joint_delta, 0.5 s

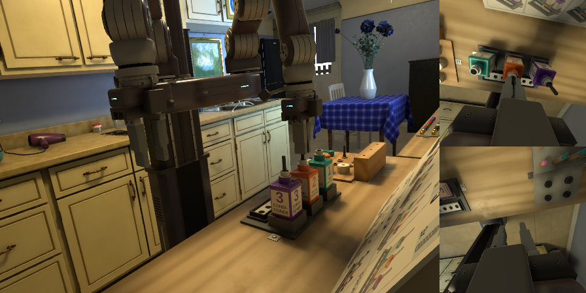R joints 39 19 23 122 0 16 -40, 285 -374 228, -1 1 -100, 1 -100 -1, 30. L joints -33 53 -4 111 0 19 34, 389 -30 164, 0 0 -100, 2 -100 0, 7. Torso joints 878. Base. Camera 715 -634 347, -69 69 -23, 72 68 -11

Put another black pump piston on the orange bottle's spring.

L501505501497500497499513 B500500500
